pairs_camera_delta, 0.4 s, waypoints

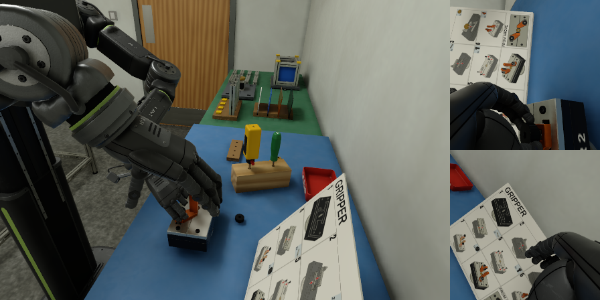R -65 62 325, -3 86 51, 99 -3 10, 81, tips 13 -10 103, 18 89 104, 3 90 105, -11 90 102, -24 88 86. L -114 148 636, 34 65 68, -55 -45 70, 21, tips 14 -25 104, 20 -58 105, 6 -59 105, -8 -34 52, -17 -33 47. Base. Camera 570, 3 -86 -51

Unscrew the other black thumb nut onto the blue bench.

R: position x=+1 y=+0 z=+0 thumb thumb_x=+0 thumb_y=+0 thumb_z=+0 index index_x=+0 index_y=+0 index_z=+0 middle middle_x=+0 middle_y=+0 middle_z=+0 ring ring_x=+0 ring_y=+0 ring_z=+0 little little_x=+0 little_y=+0 little_z=+0 | L: position x=+1 y=-2 z=-3 rotation rx=+0.6 ry=-17.0 rz=-11.4 grip=-15 thumb thumb_x=+0 thumb_y=-13 thumb_z=-4 index index_x=-1 index_y=+5 index_z=-1 middle middle_x=-1 middle_y=+9 middle_z=-3 ring ring_x=+0 ring_y=+0 ring_z=-3 little little_x=+0 little_y=+0 little_z=-3 | base forward=+0 left=+0 turn_left=+0.0
